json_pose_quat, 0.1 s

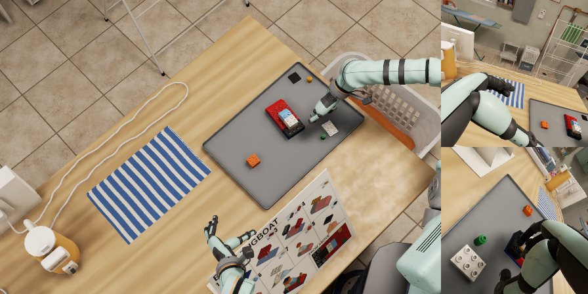R 446 -444 66, 7 -5 -100, 62 79 0, 28, tips 13 11 91, 13 68 92, 5 37 63. L 546 43 362, -15 -84 -53, -98 6 19, 81, tips 13 10 103, 18 -89 104, 3 -90 105. Base. Camera 355 363 1701, 20 -35 -92, -94 -34 -8
{"right": {"position": [0.446, -0.444, 0.066], "rotation": [0.042, 0.326, 0.944, -0.013], "gripper": 0.028, "thumb": [0.013, 0.011, 0.091], "index": [0.013, 0.068, 0.092], "middle": [0.005, 0.037, 0.063]}, "left": {"position": [0.546, 0.043, 0.362], "rotation": [0.406, 0.633, -0.603, 0.268], "gripper": 0.081, "thumb": [0.013, 0.010, 0.103], "index": [0.018, -0.089, 0.104], "middle": [0.003, -0.090, 0.105]}, "base": [0.000, 0.000, 0.000]}

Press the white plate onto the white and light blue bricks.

{"right": {"position": [0.425, -0.450, 0.046], "rotation": [0.008, 0.331, 0.944, 0.000], "gripper": 0.026, "thumb": [0.013, 0.013, 0.090], "index": [0.013, 0.066, 0.092]}, "left": {"position": [0.547, 0.043, 0.362], "middle": [0.003, -0.089, 0.105]}}
